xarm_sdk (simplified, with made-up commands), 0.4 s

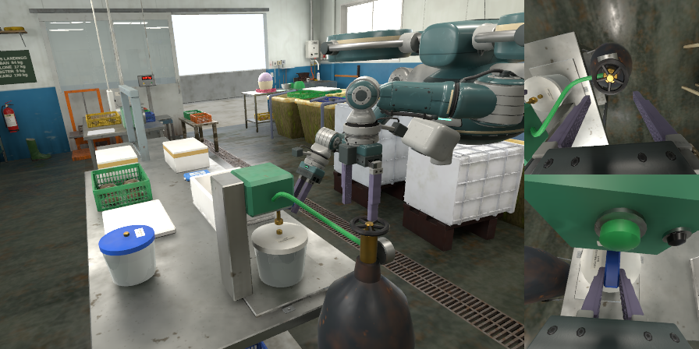R 402 -250 215, 56 0 -83, 0 -100 0, 24. L 428 67 345, 0 0 -100, 12 99 0, 80. Camera 886 580 653, -40 -86 -32, -89 44 -6
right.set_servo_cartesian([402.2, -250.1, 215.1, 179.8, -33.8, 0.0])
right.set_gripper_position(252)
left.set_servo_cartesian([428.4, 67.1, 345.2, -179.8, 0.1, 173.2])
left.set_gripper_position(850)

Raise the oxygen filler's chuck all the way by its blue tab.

right.set_servo_cartesian([402.2, -250.1, 225.1, 179.9, -33.8, 0.0])
right.set_gripper_position(0)
left.set_servo_cartesian([428.5, 67.2, 345.2, -179.8, 0.1, 173.2])
